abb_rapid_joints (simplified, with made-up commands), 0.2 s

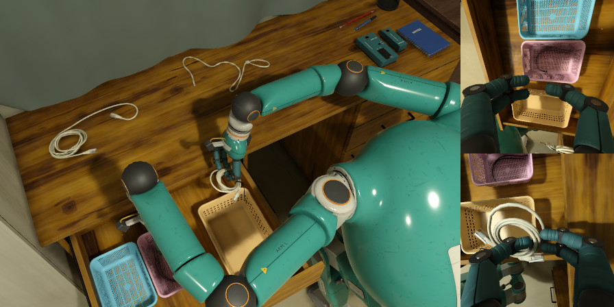R joints 145 -11 -68 50 -83 77 -85, 341 376 179, -4 33 -94, 100 -4 -6, 12, tips 0 -17 130, 12 12 131, -12 12 131. L joints -50 73 95 106 -78 110 -10, 221 602 208, -16 2 -99, 98 -6 -16, 22, tips 0 20 130, 12 -19 131, -12 -19 131. Torso joints 232. Camera -226 614 1159, 52 -24 -82, -46 -89 -4
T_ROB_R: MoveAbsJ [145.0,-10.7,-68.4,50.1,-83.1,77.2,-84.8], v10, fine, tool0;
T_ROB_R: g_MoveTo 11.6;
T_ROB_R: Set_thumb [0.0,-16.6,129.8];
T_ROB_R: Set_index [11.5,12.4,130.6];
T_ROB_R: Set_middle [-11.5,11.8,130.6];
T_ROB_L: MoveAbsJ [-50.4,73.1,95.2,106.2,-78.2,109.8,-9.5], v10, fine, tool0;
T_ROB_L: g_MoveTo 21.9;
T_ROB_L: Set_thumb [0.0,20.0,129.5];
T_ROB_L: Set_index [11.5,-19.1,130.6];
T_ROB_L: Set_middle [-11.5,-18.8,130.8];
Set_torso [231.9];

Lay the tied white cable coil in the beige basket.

T_ROB_R: MoveAbsJ [145.4,-12.9,-68.8,51.7,-83.9,75.3,-81.0], v200, fine, tool0;
T_ROB_R: g_MoveTo 0.0;
T_ROB_R: Set_thumb [0.0,-12.8,127.2];
T_ROB_R: Set_index [11.5,9.8,129.9];
T_ROB_R: Set_middle [-11.5,10.9,130.1];
T_ROB_L: Set_index [11.5,-18.6,130.8];
T_ROB_L: Set_middle [-11.5,-18.9,130.7];
